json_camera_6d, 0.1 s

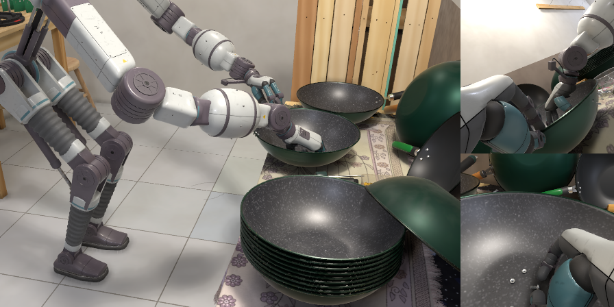R 257 16 1703, 4 60 80, 98 12 -14, 7, tips 24 39 133, 26 78 136, 9 54 93. L 155 -156 1811, 36 92 -16, -42 31 86, 0, tips 23 -55 151, 30 -72 153, 6 -73 154. Base. Camera 1347, 2 -89 -46
{"right": {"position": [0.257, 0.016, 1.703], "rotation": [0.177, -0.791, 0.586, 0.984, 0.120, -0.135], "gripper": 0.007, "thumb": [0.024, 0.039, 0.133], "index": [0.026, 0.078, 0.136], "middle": [0.009, 0.054, 0.093]}, "left": {"position": [0.155, -0.156, 1.811], "rotation": [-0.837, 0.238, -0.493, -0.417, 0.308, 0.855], "gripper": 0.000, "thumb": [0.023, -0.055, 0.151], "index": [0.030, -0.072, 0.153], "middle": [0.006, -0.073, 0.154]}, "base": [0.000, 0.000, 0.000]}

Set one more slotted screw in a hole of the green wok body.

{"right": {"position": [0.257, 0.017, 1.704], "rotation": [0.177, -0.791, 0.586, 0.983, 0.120, -0.135], "gripper": 0.008, "thumb": [0.024, 0.039, 0.133], "index": [0.026, 0.077, 0.136], "middle": [0.009, 0.054, 0.092]}, "left": {"position": [0.155, -0.156, 1.811], "rotation": [-0.837, 0.238, -0.493, -0.416, 0.309, 0.855], "gripper": 0.000, "thumb": [0.027, -0.072, 0.144], "index": [0.029, -0.057, 0.147], "middle": [0.007, -0.069, 0.152]}, "base": [0.000, 0.000, 0.000]}
